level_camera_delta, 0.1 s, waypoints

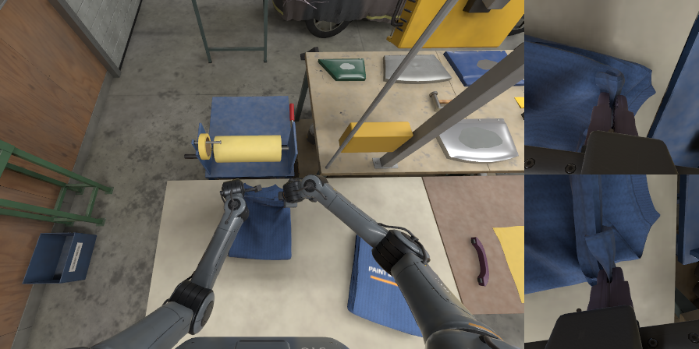R 112 895 232, 0 99 14, -2 -14 99, 4. L -101 896 238, 0 99 14, -2 -14 99, 7. Base. Head 0 69. Camera 980, 0 93 36, 100 0 0

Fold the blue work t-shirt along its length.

R500504504500500500496 L500504504500500500499 B500500500 E497500
